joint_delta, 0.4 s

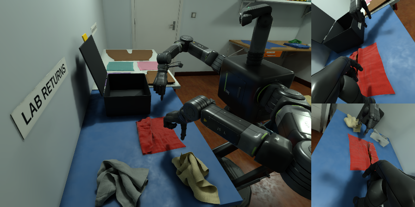R joints 125 66 -118 120 113 -48 -23, 415 -195 99, -5 1 -100, 39 92 -1, 35, tips 15 12 124, 15 81 126, 7 43 74, -10 40 66, -22 39 59. L joints 103 56 -92 119 98 -53 -6, 429 120 95, -4 -2 -100, -39 92 0, 52, tips 15 -1 125, 15 -93 126, 6 -44 74, -10 -40 66, -21 -39 60. Torso joints 188. Base. Camera 643 629 577, -19 -82 -53, -98 19 5

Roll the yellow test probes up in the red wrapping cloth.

R423382550433585479351499t500500500i500500500m500500500r500500500l501500500 L467480512479569476358493t500496500i500506500m500500501r500500501l500500500 B500500500
